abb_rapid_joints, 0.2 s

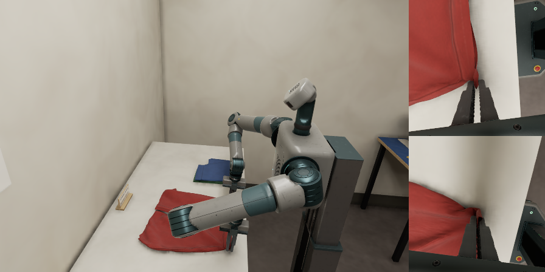R joints 67 59 -122 142 -145 72 7, 302 -280 823, 7 1 -100, -100 0 -7, 3. L joints 75 14 -128 135 -134 77 43, 301 64 823, 8 0 -100, -100 0 -8, 10. Torso joints 809. Base. Camera 347 1053 1869, 8 -90 -42, -99 -10 3
T_ROB_R: MoveAbsJ [67.0,59.0,-121.8,141.9,-144.7,71.7,6.8], vmax, fine, tool0;
T_ROB_R: g_MoveTo 3.5;
T_ROB_L: MoveAbsJ [75.1,13.9,-127.8,134.8,-134.4,76.9,42.8], vmax, fine, tool0;
T_ROB_L: g_MoveTo 9.6;
Set_torso [808.7];
Set_base [0.0,0.0,0.0];

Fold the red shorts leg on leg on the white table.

T_ROB_R: MoveAbsJ [66.8,59.0,-121.9,141.9,-144.9,71.6,6.8], vmax, fine, tool0;
T_ROB_R: g_MoveTo 24.5;
T_ROB_L: MoveAbsJ [75.1,13.9,-127.8,134.7,-134.2,76.8,42.7], vmax, fine, tool0;
T_ROB_L: g_MoveTo 5.8;
